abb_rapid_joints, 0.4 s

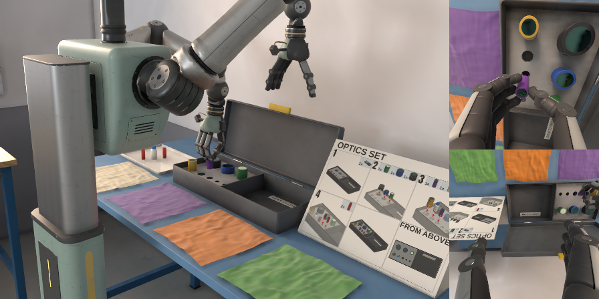R joints -32 146 52 100 -84 44 52, 502 -250 409, 0 0 -100, 0 100 0, 126, tips 0 -75 145, 23 74 147, 0 74 147, -23 74 147. L joints 106 17 -111 106 -71 15 -4, 450 49 133, -10 2 -100, 99 -5 -10, 17, tips 0 15 144, 23 -12 145, 0 -20 147, -23 -12 145. Torso joints 788. Base. Camera -597 -1107 647, 66 69 -30, 72 -69 2
T_ROB_R: MoveAbsJ [-32.2,146.3,52.0,99.6,-83.7,44.4,52.2], vmax, fine, tool0;
T_ROB_R: g_MoveTo 126.1;
T_ROB_R: Set_thumb [0.0,-75.3,145.1];
T_ROB_R: Set_index [23.0,73.6,146.7];
T_ROB_R: Set_middle [0.0,73.6,146.7];
T_ROB_R: Set_ring [-23.0,73.6,146.7];
T_ROB_L: MoveAbsJ [105.6,16.7,-111.4,106.4,-70.8,15.0,-4.4], vmax, fine, tool0;
T_ROB_L: g_MoveTo 17.2;
T_ROB_L: Set_thumb [0.0,15.1,143.7];
T_ROB_L: Set_index [23.0,-12.2,144.8];
T_ROB_L: Set_middle [0.0,-19.8,146.7];
T_ROB_L: Set_ring [-23.0,-12.2,145.2];
Set_torso [788.4];
Set_base [0.0,0.0,0.0];

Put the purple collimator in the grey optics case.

T_ROB_R: MoveAbsJ [-32.1,146.3,52.0,99.6,-83.7,44.5,52.1], vmax, fine, tool0;
T_ROB_L: MoveAbsJ [103.2,15.9,-113.1,105.4,-68.9,12.5,-4.6], vmax, fine, tool0;
T_ROB_L: g_MoveTo 2.4;
T_ROB_L: Set_thumb [0.0,10.1,142.7];
T_ROB_L: Set_index [23.0,-12.1,144.9];
T_ROB_L: Set_middle [0.0,-9.5,143.8];
T_ROB_L: Set_ring [-23.0,-12.1,145.2];
Set_torso [787.5];
Set_base [-0.1,0.0,0.0];
